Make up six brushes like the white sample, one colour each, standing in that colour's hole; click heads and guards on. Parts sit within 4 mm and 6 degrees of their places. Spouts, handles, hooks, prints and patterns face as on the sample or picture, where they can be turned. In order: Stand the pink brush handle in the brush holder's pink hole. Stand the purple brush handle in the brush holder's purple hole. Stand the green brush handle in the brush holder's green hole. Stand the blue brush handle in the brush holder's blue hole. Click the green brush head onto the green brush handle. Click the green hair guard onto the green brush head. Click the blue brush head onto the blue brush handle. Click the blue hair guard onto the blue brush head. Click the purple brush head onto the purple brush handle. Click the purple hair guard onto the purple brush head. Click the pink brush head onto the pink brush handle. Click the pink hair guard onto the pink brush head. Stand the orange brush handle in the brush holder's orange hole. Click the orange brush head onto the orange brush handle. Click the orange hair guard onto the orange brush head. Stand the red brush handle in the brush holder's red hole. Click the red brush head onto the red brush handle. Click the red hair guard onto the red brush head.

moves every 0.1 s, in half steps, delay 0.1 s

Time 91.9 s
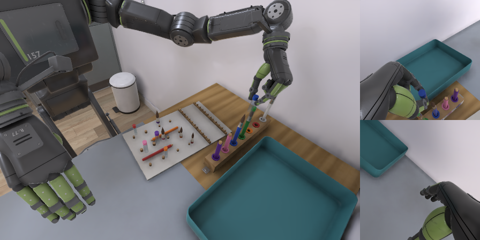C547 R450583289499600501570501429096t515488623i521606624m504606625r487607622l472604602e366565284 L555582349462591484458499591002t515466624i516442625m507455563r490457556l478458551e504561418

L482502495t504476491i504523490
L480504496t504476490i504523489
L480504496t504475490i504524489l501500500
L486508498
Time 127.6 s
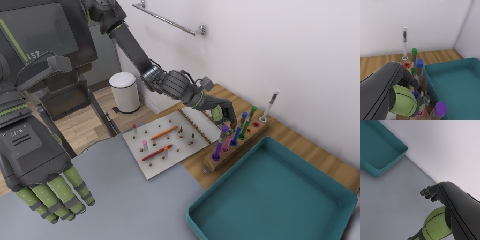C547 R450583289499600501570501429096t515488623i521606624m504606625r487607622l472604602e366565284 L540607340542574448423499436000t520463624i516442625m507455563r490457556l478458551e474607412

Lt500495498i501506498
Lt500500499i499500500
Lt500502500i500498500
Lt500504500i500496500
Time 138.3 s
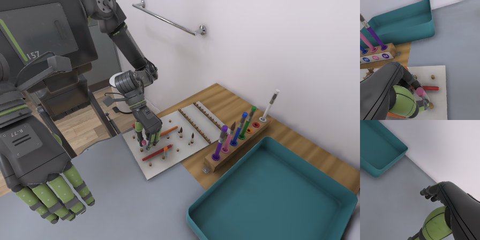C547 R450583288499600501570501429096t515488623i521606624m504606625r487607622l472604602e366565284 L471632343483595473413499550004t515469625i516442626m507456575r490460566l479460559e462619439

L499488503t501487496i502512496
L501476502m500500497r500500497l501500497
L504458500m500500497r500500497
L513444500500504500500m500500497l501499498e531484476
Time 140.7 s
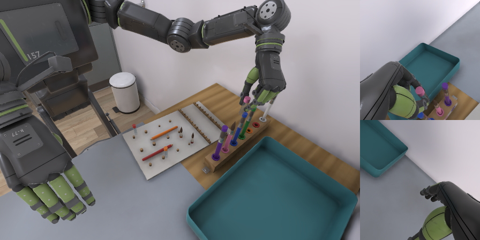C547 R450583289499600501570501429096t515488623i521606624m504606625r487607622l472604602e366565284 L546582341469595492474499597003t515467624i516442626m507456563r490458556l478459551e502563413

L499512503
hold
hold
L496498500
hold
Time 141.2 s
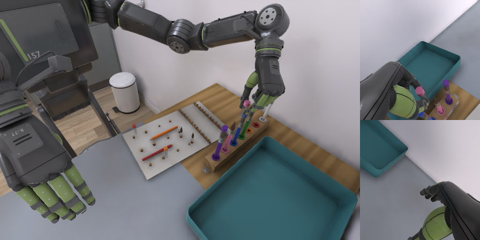C547 R450583289499600501570501429096t515488623i521606624m504606625r487607622l472604602e366565284 L546584341470595492474500597003t515467624i516442626m507456563r490458556l478459551e502564413

L494498501t502484495i503518493m500499500r500499500
L490500498t503476491i505525488
L486502498499500503500i505526488
L483502497t503475490
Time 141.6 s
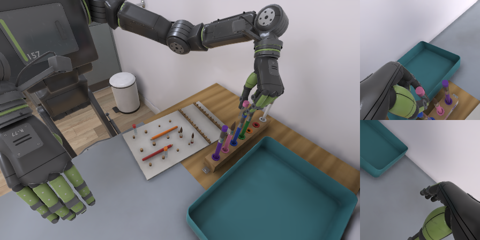C547 R450583289499600501570501429096t515488623i521606624m504606625r487607622l472604602e366565284 L545585341470595492474500596003t515467624i516443626m507455563r490458556l478459551e502565413

L483504497
L484504495
L487504495499500503500
L490508498
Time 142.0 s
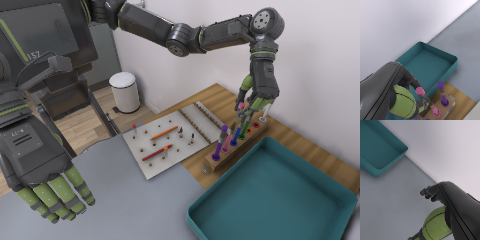C547 R450583289499600501570501429096t515488623i521606624m504606625r487607622l472604602e366565284 L542586339469595492474500596002t515467624i516443625m507455563r490457556l478459551e501568413

L496514502
L499524503
L497534504
L496538502
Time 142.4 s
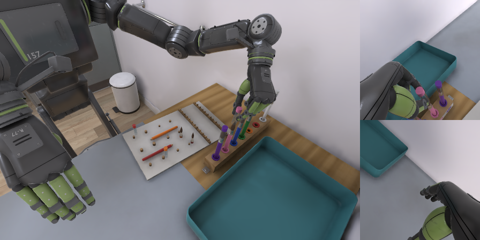C547 R450583289499600501570501429096t515488623i521606624m504606625r487607622l472604602e366565284 L541589339467594492474500597002t515467624i516443625m507455563r490457556l478459551e500571414

L498536501
L498532501
L496526502
L496518502
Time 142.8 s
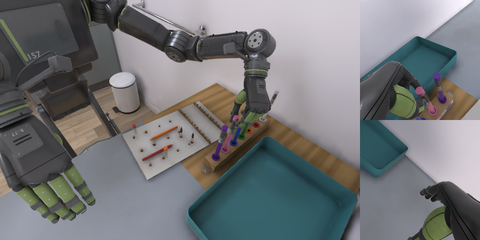C547 R450583289499600501570501429096t515488623i521606624m504606625r487607622l472604602e366565284 L542598339467594492474500597002t515467624i516443625m507455563r490457556l478459551e499575415

L496512502
L496514502502500499500
L496516502
L498520501
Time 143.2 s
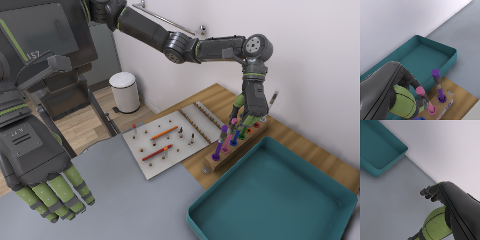C547 R450583289499600501570501429096t515488623i521606624m504606625r487607622l472604602e366565284 L541601339468594491474500597002t515466624i516443625m507455563r490457556l478459551e499576415

L499524503
hold
hold
L497516504t501485495i503516494
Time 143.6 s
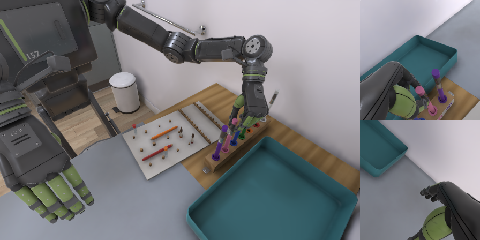C547 R449583289499600501570501429096t515488623i521606624m504606625r487607622l472604602e366565284 L541601339468594491474501597002t516466624i516443625m507455563r490457556l478459551e499576415

L497510504t500497499i500503499
L497504504t500502500i500498500
L497498504t500503500i499496500
L496496504t500507500i499491500m500501502r500501501l500501501
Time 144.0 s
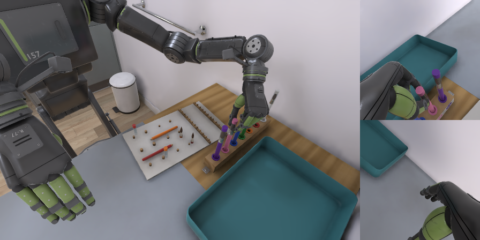C547 R450583288499600501570501429096t515488623i521606624m504606625r487607622l472604602e366565284 L542601339468594492474500597005t516468624i516441626m507455563r490457556l478459551e499576415

L495494503t499508500i499490499m500499504r500503503l501502503
L497484504t499504500i499493499m499500505r500502506l501502505
L499472503i500498500m499501503
L504452503499500498500t500499500m500503505r500500503
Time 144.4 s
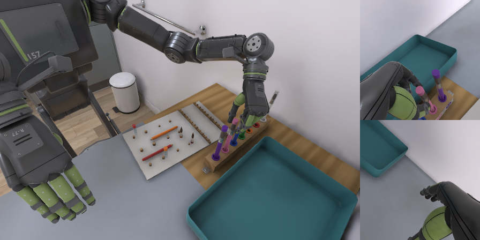C547 R450583289499600501570501429096t515488623i521606624m504606625r487607622l472604602e366565284 L542599340468594492474499597017t515475624i515432625m506455567r490460560l479461555e499576415

L501440506500498496500m500501505r500500502l500500502
L477454516504494489500m500500505r500500502
L448476521507492483500m500500502r500500502l500500502
L428496527511490481500m500500502r500500502
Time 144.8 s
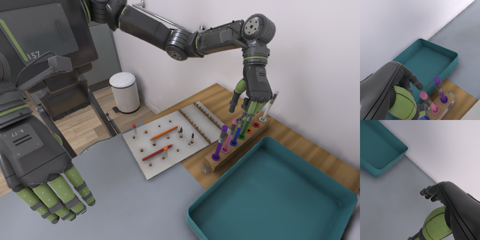C547 R450583288499600501570501429096t515488623i521606624m504606625r487607622l472604602e366565284 L541590341472596492472500596015t515474624i515432625m506457572r490460563l478461557e500574417

L416510528512488479500r500500502l501500502
L405522529512488479500r500500502
L403530530510490479500
L404534527509490482500t500499500i500502500
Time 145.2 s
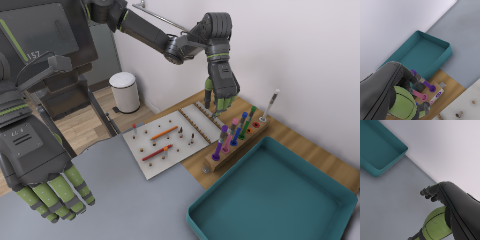C547 R450583289499600501570501429096t515488623i521606624m504606625r487607622l472604602e366565284 L524592347489599498463497593015t515474624i515432625m506457574r490460566l479461559e497585429

L404536527509490482500t500492499i501509498m500499499r500500499l500500499
L406538526511490481500t500498500i500503499m500499500r500499500l500499500
L409542527511490481500t501490498i501510497m500500499r500500498l500500499
L412546526510490479500t500499500i500500501m500500501r500500501l500500501
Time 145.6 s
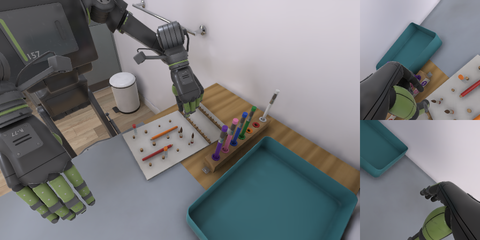C547 R450583289499600501570501429096t515488623i521606624m504606625r487607622l472604602e366565284 L501602355505600506454497589008t515470624i516437624m506456573r490459566l479461559e493593437

L416552524510490479500t501492498i501507498m500500498r500500498l500500498
L424562522512490479500t499505502i499494502m500500501r500500501l500500501
L439570517511490481500
L459572511510490484500
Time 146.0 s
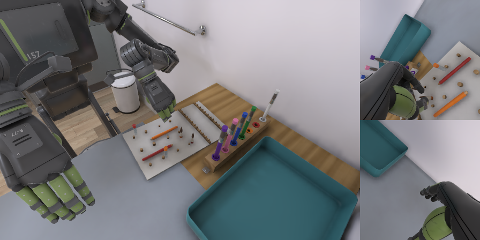C547 R450583289499600501570501429096t515488623i521606624m504606625r487607622l472604602e366565284 L485614360520597514447499585004t515467624i516439624m507457573r490460565l478461559e486601438

L480568505505494488500t500503500
L496554502504496494500
L501534502501498497500
L501518502
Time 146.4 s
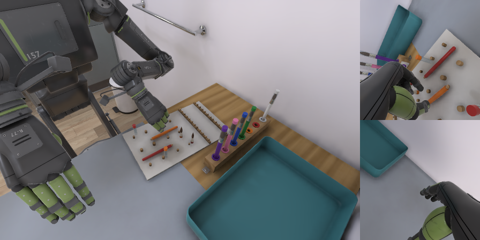C547 R450583289499600501570501429096t515488623i521606624m504606625r487607622l472604602e366565284 L481628361527594519443500582010t515472624i515435625m507457574r490460566l478461560e481606440

hold
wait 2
L498498501
hold
L498508501e504496503
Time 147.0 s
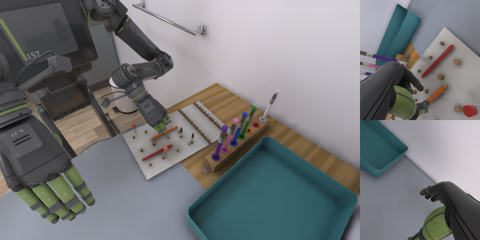C547 R450583289499600501570501429096t515488623i521606624m504606625r487607622l472604602e366565284 L482630361527594519443500582011t515472624i515435625m507457574r490460566l478461560e480607441

L500520500
L500530500
L498534501t500495500i500505500
L499526503
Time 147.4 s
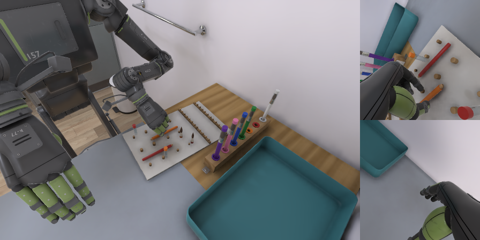C547 R450583289499600501570501429096t515488623i521606624m504606625r487607622l472604602e366565284 L482634361527594519443500582011t515472624i515435625m507457574r490460566l478461560e480607442

L499514503t500495500i500506500
L498506501t500496500i501506500
Lt500496500i501505500
Lt500496500i501506500
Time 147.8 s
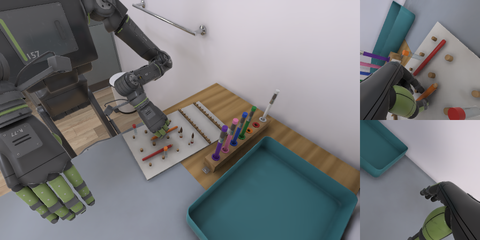C547 R450583289499600501570501429096t515488623i521606624m504606625r487607622l472604602e366565284 L482638361527594518443501582002t515466624i516441626m507457574r490460566l478461560e479607444

Lt500498499i501505498l501500499
L497502504t501494498i502509497m500500497r500500498l501500498
L497494504r500500497l501500497
L497482504t501493498i502510497m500500497r500500497
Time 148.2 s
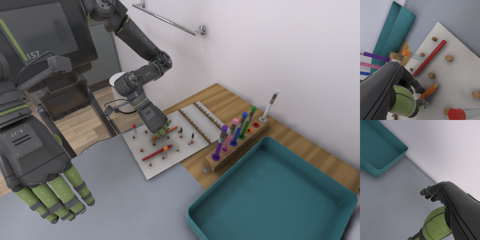C547 R450583289499600501570501429096t515488623i521606624m504606625r487607622l472604602e366565284 L482637361527594518443501582001t515465624i516442626m507457574r490460566l479461559e479607444

L506460504498500501500t501494499i501508498m500500497r500500497l500500497
L516442505495498503500t500495499i500505498m500500497r500500497
L536444514487494509500m500500497l500499498
L554454520478490515500r500499499
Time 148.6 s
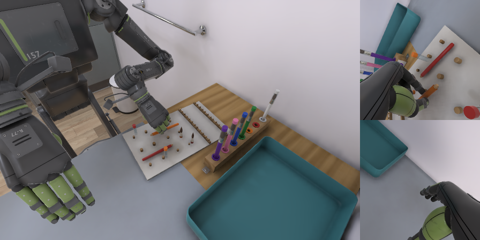C547 R450583289499600501570501429096t515488623i521606624m504606625r487607622l472604602e366565284 L483630361526595517442501582000t515465625i516444626m507456569r490460562l479461556e481606443

L561462524475488517500
L561466524473488518500
L560472522471488519500
L563474523470486517500e504464567
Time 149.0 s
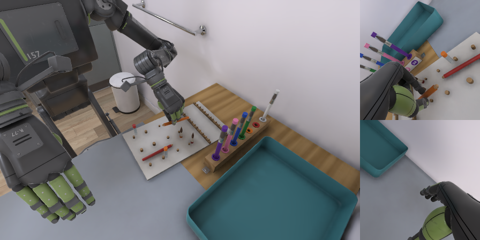C547 R450583289499600501570501429096t515488623i521606624m504606625r487607622l472604602e366565284 L496622365513599501435507576000t515465625i516444626m507456568r490459561l479460555e484599456

L563476523472486516500
L565476524473486518500
L565478524473488518500
L565478524473488518500
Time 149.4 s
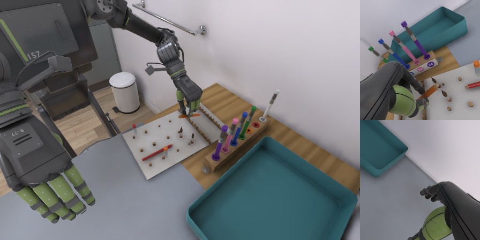C547 R450583289499600501570501429096t515488623i521606624m504606625r487607622l472604602e366565284 L510617369500598481426513566000t515465625i516444626m507456568r490459561l479460555e485592470

L563478524473488518500
L565478524470486517500
L562480521472486516500
L563480520472486516500
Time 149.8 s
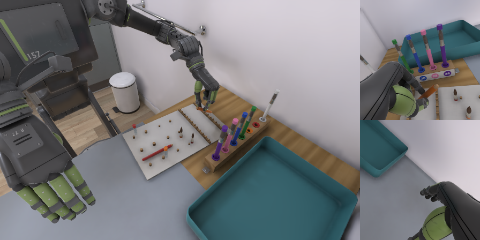C547 R450583289499600501570501429096t515488623i521606624m504606625r487607622l472604602e366565284 L524612374489591460418515556000t515465625i516444626m507456568r490459561l479460555e483586478

L563480518472486516500
L561484515473486518500
L560486508473488518500
L559486502473488518500t502494498i501505499
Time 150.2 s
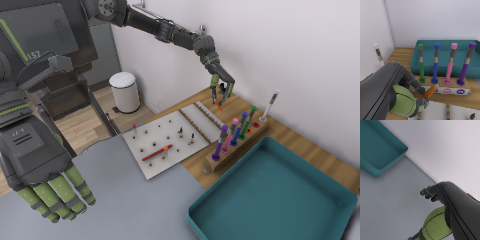C547 R450583289499600501570501429096t515488623i521606624m504606625r487607622l472604602e366565284 L537609377484580442412514545000t515465625i516444626m507456568r490459561l479460555e482586479

L555488499473486518500
L555490498472486516500
L554492491470486517500
L552494483473486518500t500496499
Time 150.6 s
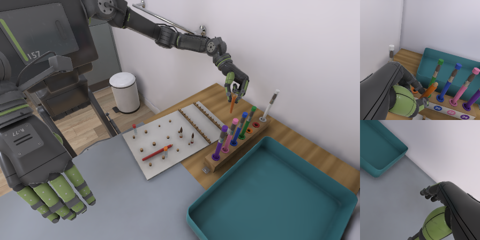C547 R450583289499600501570501429096t515488623i521606624m504606625r487607622l472604602e366565284 L552606376480561423406509532000t516465624i516443626m507456568r490459561l479460555e483591472

L548500472473486518500
L543506461475488517500
L538510455481490512500
L532510457487492509500
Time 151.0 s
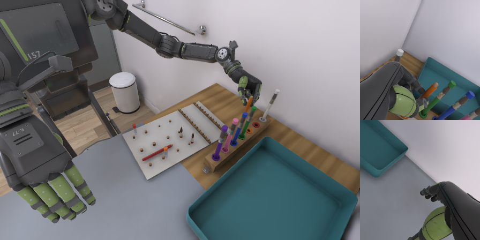C547 R450583289499600501570501429096t515488623i521606624m504606625r487607622l472604602e366565284 L563606370481541411402501522000t516465624i516443626m507456568r490459561l479460555e486597459

L520512472
L506514490498498501500
L500508500
L496502502
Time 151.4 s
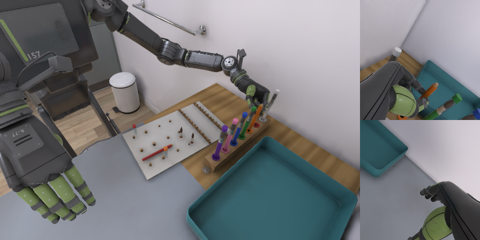C547 R450583289499600501570501429096t515488623i521606624m504606625r487607622l472604602e366565284 L569609363482534408402498519000t516465624i516443626m507456568r490459561l479460555e487598449

hold
hold
hold
hold
L497494499
